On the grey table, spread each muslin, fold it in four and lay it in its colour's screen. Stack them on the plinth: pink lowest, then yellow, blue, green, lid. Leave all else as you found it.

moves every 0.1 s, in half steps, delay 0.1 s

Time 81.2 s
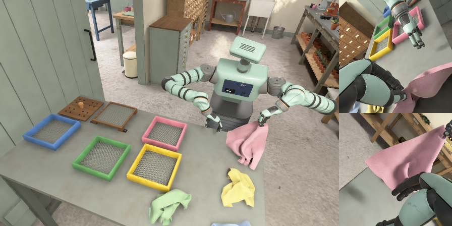C539 R574694460499600500593501462055t513506605i518574606m503574606e509661524 L630664439500600500598500522000t515463604i517454605m504461605e719648459

R492478494 L497436485500490500500
R491478495500504500500 L497436485500490500500
R491478495500504500500 L497436485497492500500
R492478494498504499500 L497436487499492502500
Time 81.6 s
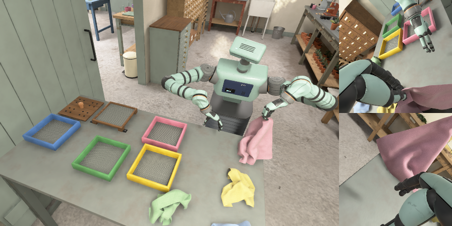C539 R572690459499600500592501460079t513494605i518586605m503585606e509659524 L629650435500600500596500529000t515463604i517453605m504462604e714641458

R493476489498504499500 L499436489500492500500
R493472484500504500500 L499434492500492500500
R492470478500504500500 L501434496499492502500
R492470475500506500500 L503434497497492500500
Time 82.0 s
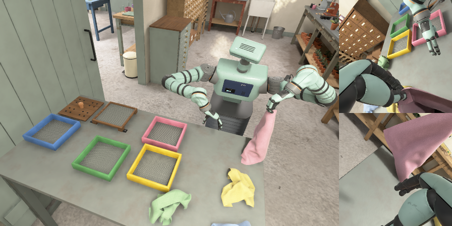C539 R570684454500600500590500457079t513493604i518585605m503585606e510656523 L629635432500600500594500535000t515463604i517453605m504462604e708632459

R492470475499506502500 L501434498498494499500
R492468475497504500500 L501434498500494500500
R490468477498504499500 L501434498499492502500
R492468475500506500500 L501434498499492502500
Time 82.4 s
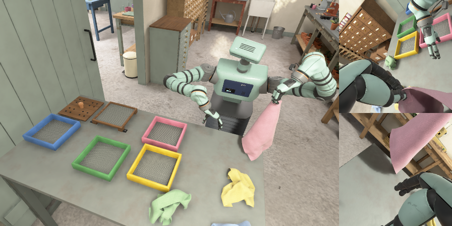C539 R568678449500600500589500454079t513493604i518585605m503585606e513653519 L629621431500600500592500540000t515463604i517453605m504462604e702623460

R493470477 L501436498498494499500
R494474482499504502500 L501448498498496499500
R496482489 L500464500
R498490496 L502480501499498502500
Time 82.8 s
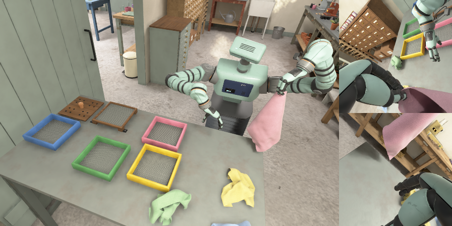C539 R566673444500600500587500451079t513493604i518585605m503585606e515650517 L629611430500600500590500543000t515463604i517453605m504462604e697617462

hold
hold
hold
hold
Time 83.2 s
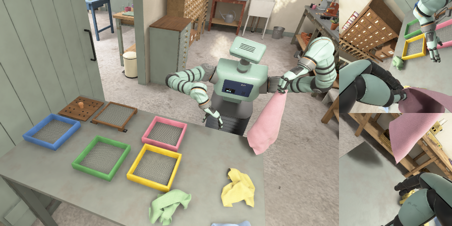C539 R566673444499600500587500451079t513493604i518585605m503585606e515650516 L629609430500600499590501543000t515463604i517453605m504462604e697616463

hold
hold
hold
hold
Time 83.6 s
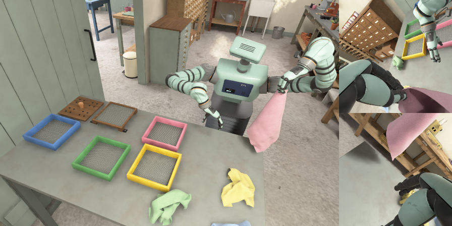C539 R566673444499600500587500451079t513493604i518585605m503585606e515650516 L629609430500600499590501543000t515463604i517453605m504462604e697616463

hold
hold
hold
hold
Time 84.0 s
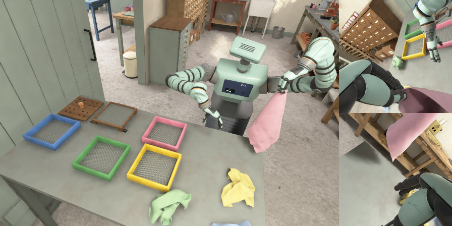C539 R566673444499600500587500451079t513493604i518585605m503585606e515650516 L629609430500600499590501543000t515463604i517453605m504462604e697616463

hold
hold
hold
hold
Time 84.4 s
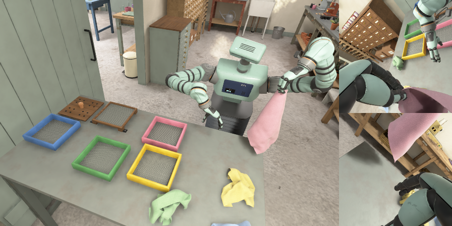C539 R566673444499600500587500451079t513493604i518585605m503585606e515650516 L629609430500600499590501543000t515463604i517453605m504462604e697616463

hold
hold
hold
hold
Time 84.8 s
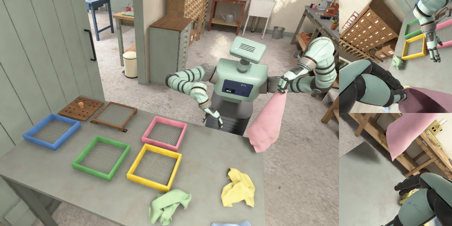C539 R566673444499600500587500451079t513493604i518585605m503585606e515650516 L629609430500600499590501543000t515463604i517453605m504462604e697616463

hold
hold
hold
hold
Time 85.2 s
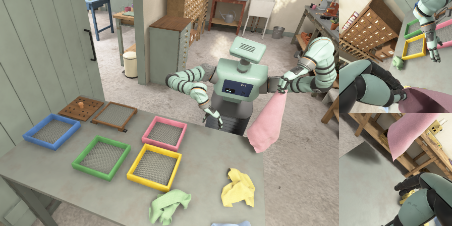C539 R566673444499600500587500451079t513493604i518585605m503585606e515650516 L629609430500600499590501543000t515463604i517453605m504462604e697616463

hold
hold
hold
hold
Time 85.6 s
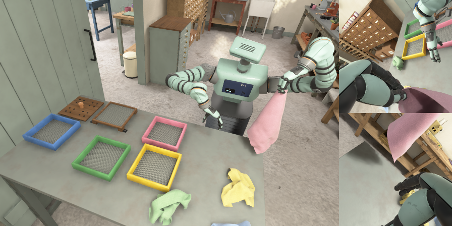C539 R566673444499600500587500451079t513493604i518585605m503585606e515650516 L629609430500600499590501543000t515463604i517453605m504462604e697616463

hold
hold
hold
hold
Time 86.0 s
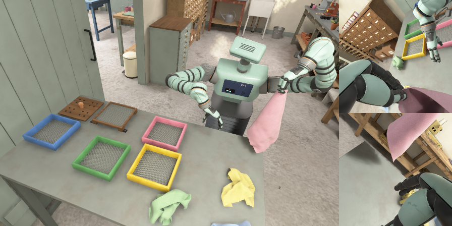C539 R566673444499600500587500451079t513493604i518585605m503585606e515650516 L629609430500600499590501543000t515463604i517453605m504462604e697616463

hold
hold
hold
R512506492492502501500
R525516479485504503500
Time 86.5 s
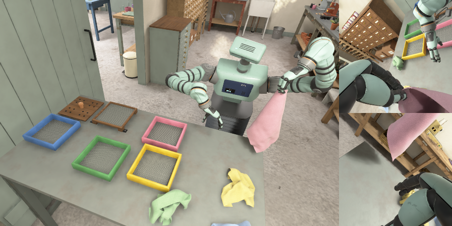C539 R566673443499600499587500451079t513493604i518585605m503585606e515650516 L629609430500600499590501543000t515463604i517453605m504462604e697616463

R535524467478506505500
R541530459471508507500e514522483
R545534457468508508500
R547536458468508508500
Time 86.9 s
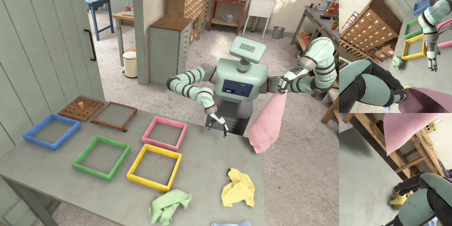C539 R574680434494598481585495447079t513493604i518585605m503585606e517654514 L629609430500600499590501543000t515463604i517453605m504462604e697616463

R545536457468508508500
R547536455467508506500
R547536455467508506500
R547536455468508508500
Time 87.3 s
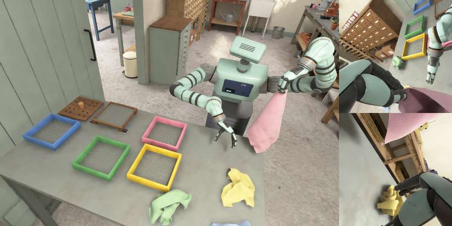C539 R584688423487591460582487444079t513493604i518585605m503585606e522661509 L629609430500600499590501543000t515463604i517453605m504462604e697616463

R545536457468508508500
R546536460471508507500
R542534467482504503500
R537532473
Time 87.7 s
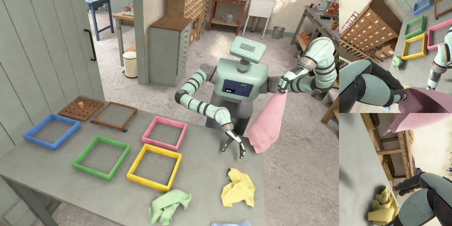C539 R594697412480580443580479443079t513493604i518585605m503585606e533672502 L629609430500600499590501543000t515463604i517453605m504462604e697616463

R535530477
R532530477
R532530477
R528530479
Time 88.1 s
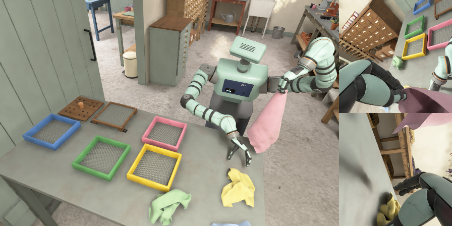C539 R602705406480579442580479443079t513493604i518585605m503585606e541676498 L629609430500600499590501543000t515463604i517453605m504462604e697616463

R514520480
R498510480
R492502478
R489498476
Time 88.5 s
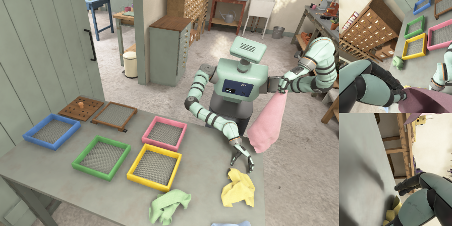C539 R603708401480579442580479443079t513493604i518585605m503585606e546677496 L629609430500600499590501543000t515463604i517453605m504462604e697616463

R489496476
R490496477
R489496476
R489494476
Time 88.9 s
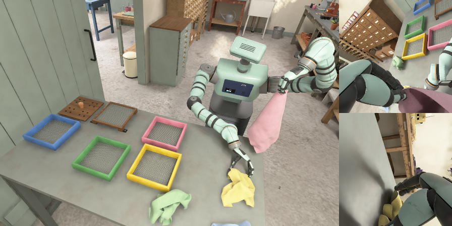C539 R600708394480579442580479443079t513493604i518585605m503585606e550675494 L629609430500600499590501543000t515463604i517453605m504462604e697616463

R490496477
R489496476
R492496475
R490496477
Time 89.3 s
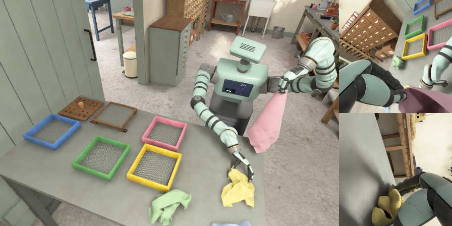C539 R598708389480579442580479443079t513493604i518585605m503585606e554673492 L629609430500600499590501543000t515463604i517453605m504462604e697616463

R490494477
R490494477
R490492481
R492486491
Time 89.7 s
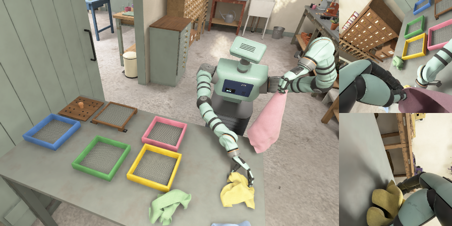C539 R596708382480579442580479444079t513493604i518585605m503585606e563672490 L629609430500600499590501543000t515463604i517453605m504462604e697616463

R494474513
R495462535
R493460546e424482511
R496460546
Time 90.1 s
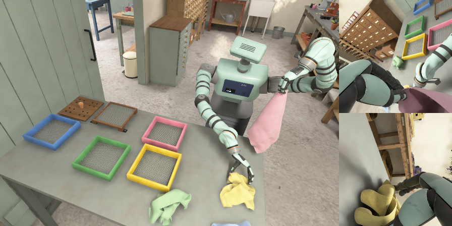C539 R595701386480579442580479443079t513493604i518585605m503585606e555668491 L629609430499600499590501543000t515463604i517453605m504462604e697616463

R498468537500500500500
R499476527
hold
R499494507
